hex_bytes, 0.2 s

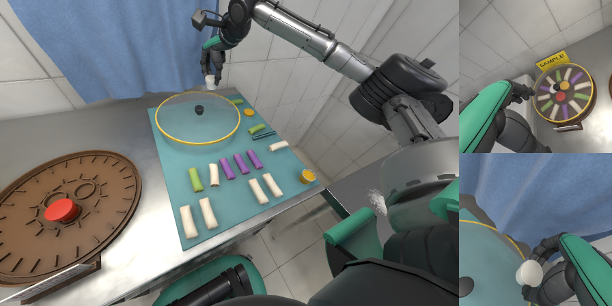R -32 246 520, 0 100 0, -57 0 82, 38, tips 15 20 124, 24 73 125, 6 72 125, -10 43 56, -22 42 51. L -535 88 -80, 0 100 0, 71 0 -71, 96, tips 15 12 123, 21 -106 124, 4 -106 125, -13 -107 122, -28 -104 102. Base. Head -26 38. Camera 387, 8 77 63, 99 -11 0

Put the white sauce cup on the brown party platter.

AB07567B07FC7F8654C31800800800800800800800800800800800800800800800800800800800800800000800800800800800800800800800800800800800800800800800800800800
